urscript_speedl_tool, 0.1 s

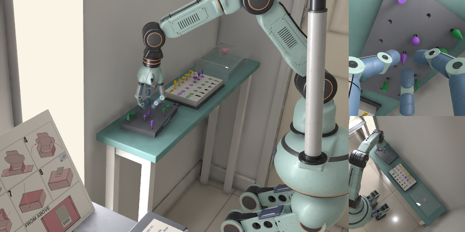R -22 789 1486, 0 100 1, -93 0 36, 19, tips 0 -18 146, 15 9 147, -15 9 147. Base. Camera 872, 4 49 87, 100 -9 0

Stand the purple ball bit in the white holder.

speedl(in_tool([0.055, 0.008, 0.005, -0.01, 0.01, -0.03]), a=5)
rq_move(219)
set_thumb([0.000, 0.000, 0.000])
set_index([0.000, 0.000, 0.000])
set_middle([0.000, 0.000, 0.000])
set_base([0.000, 0.000, 0.00])
